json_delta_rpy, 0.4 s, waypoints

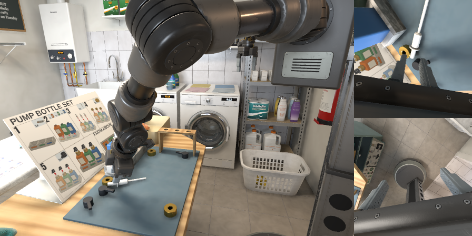R 369 -350 331, 0 0 -100, -42 -91 0, 110. L 495 518 70, 51 -8 -86, -72 51 -47, 28. Base. Camera -2 883 453, 54 -78 -32, -82 -57 -1

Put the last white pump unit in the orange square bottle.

{"right": {"position": {"x": -0.1, "y": -0.1, "z": 0.1}}, "left": {"position": {"x": 22.0, "y": -2.5, "z": -36.5}, "rotation": {"roll": -0.1, "pitch": 0.0, "yaw": 0.1}}, "base": {"forward": 0.2, "left": 0.0, "turn_left": 0.0}}
